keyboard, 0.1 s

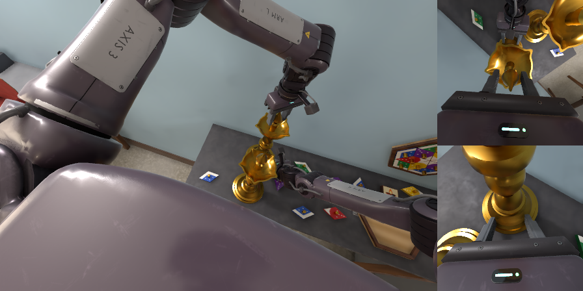R 214 786 342, -23 76 61, 94 0 35, 60. L 198 512 386, -1 100 0, -93 -1 -36, 44. Base. Camera 817, 0 88 48, 100 0 0

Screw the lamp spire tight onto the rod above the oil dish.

L> q6
